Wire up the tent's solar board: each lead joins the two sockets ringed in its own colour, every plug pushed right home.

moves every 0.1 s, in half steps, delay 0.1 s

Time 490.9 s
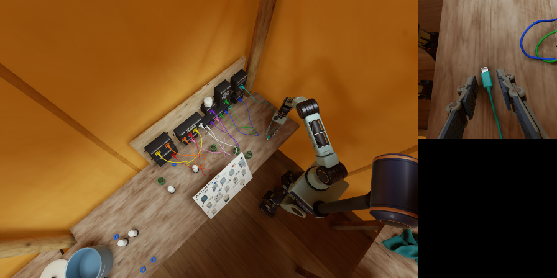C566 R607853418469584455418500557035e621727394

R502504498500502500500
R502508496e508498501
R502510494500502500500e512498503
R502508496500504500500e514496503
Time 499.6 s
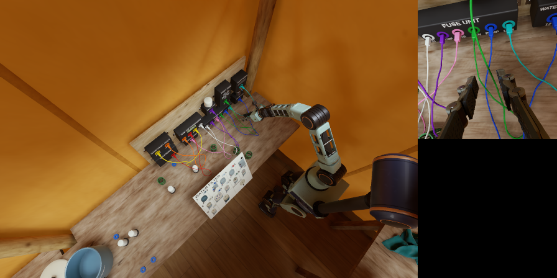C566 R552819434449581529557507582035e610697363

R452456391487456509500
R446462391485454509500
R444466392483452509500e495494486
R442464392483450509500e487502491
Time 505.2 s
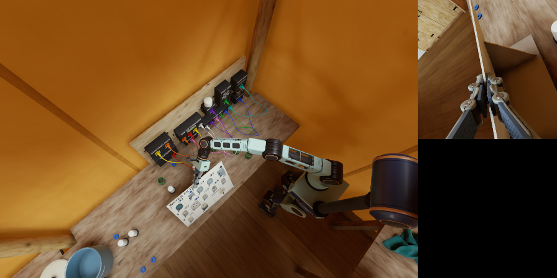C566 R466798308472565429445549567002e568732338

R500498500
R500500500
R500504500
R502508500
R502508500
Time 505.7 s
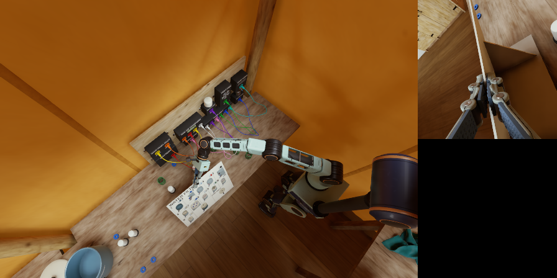C566 R466799308472565429445549567002e568733338

R500508500
R500510502
R502512500
R500500500
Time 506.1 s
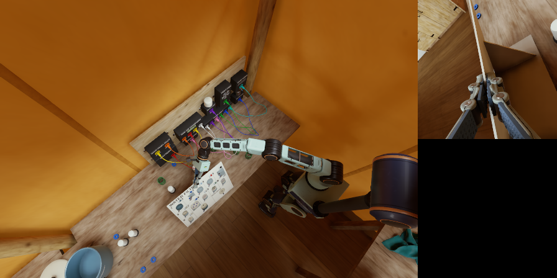C566 R466800308472564429445550567002e568734339

hold
hold
hold
hold
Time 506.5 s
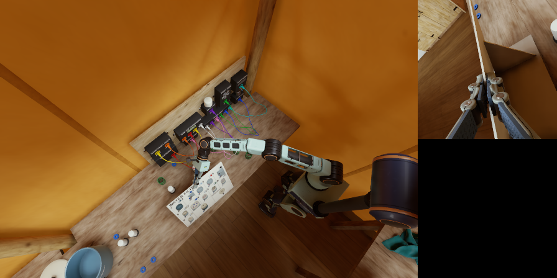C566 R466800308472564429445550567002e568733339

hold
R502500500502500500529
hold
hold
hold
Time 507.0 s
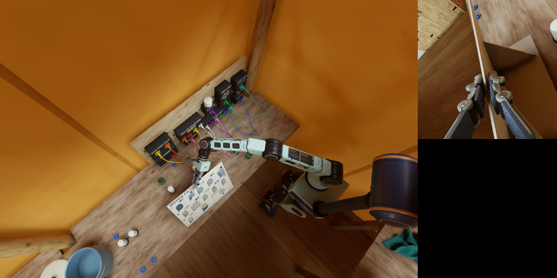C566 R466800308472565429445549567015e568732339

hold
hold
R505492510
R510478525
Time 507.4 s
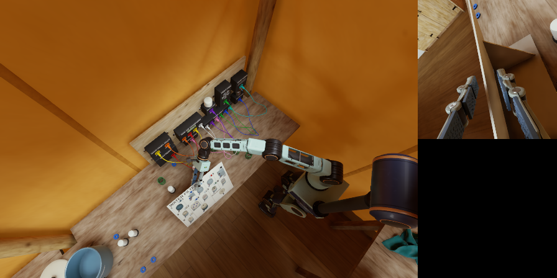C566 R466800308472565429445549567035e568733339

R515456541
R519440547
R517424537
R510414521
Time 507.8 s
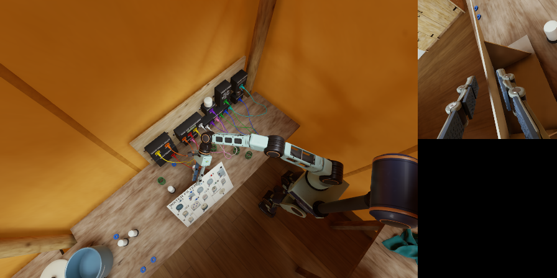C566 R469792316472565430445549567035e571728342

R503430508
R500466502
hold
hold
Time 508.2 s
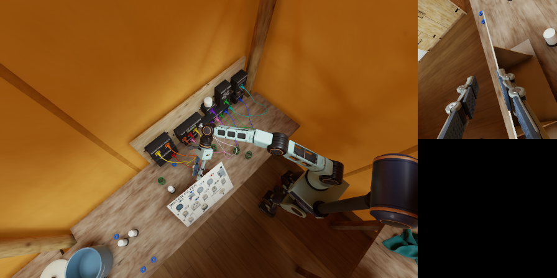C566 R470778319472565430445549568035e573724343

R500500500
R508494505
R523484516
R542470529
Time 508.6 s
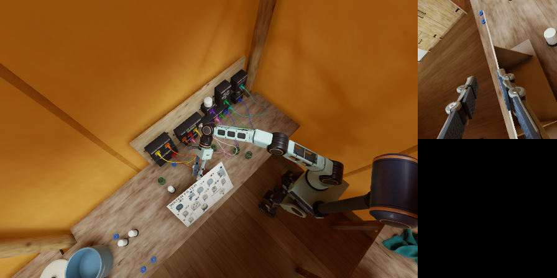C566 R471778319472565429445549567035e574723343

R559460540
R567454545
R569452545
R567456543e545450507
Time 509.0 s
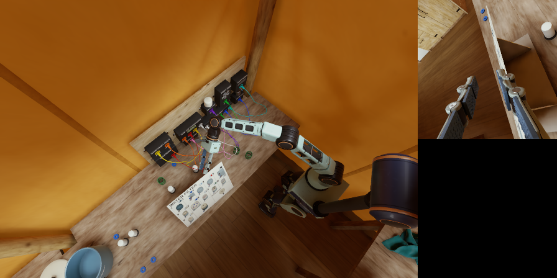C566 R482770327471565430445549568035e583710346

R565456544e540458503
R555464536e532470506
R542472529e526478506
R525482518e514488505
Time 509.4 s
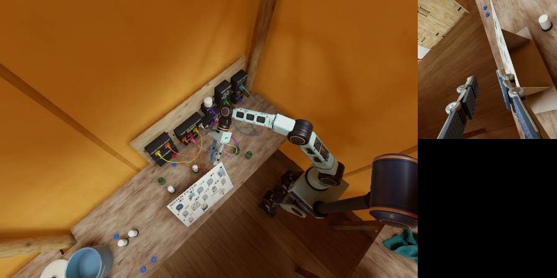C566 R496760337471565430445549568035e593700347

R513492507e504496502
Re498502502
hold
hold
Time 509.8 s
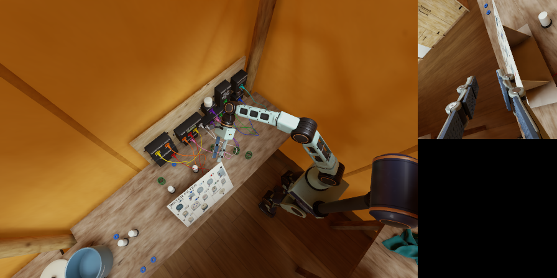C566 R499758339472565429445549567035e595698347

hold
hold
hold
hold
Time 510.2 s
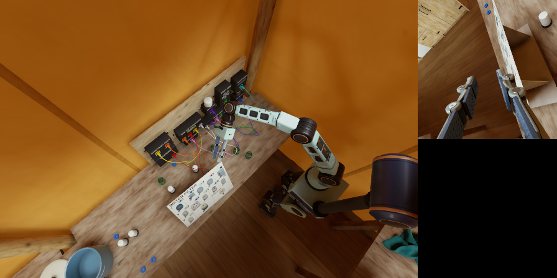C566 R499758339472565429445549567035e595698348

hold
hold
hold
hold
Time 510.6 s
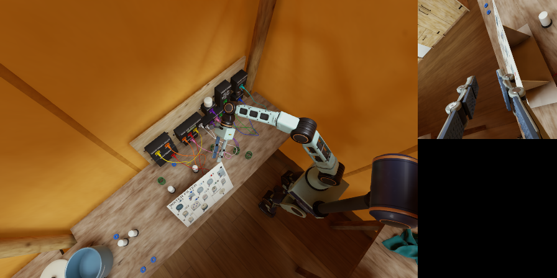C566 R499758339472565429445549567035e595698348

done
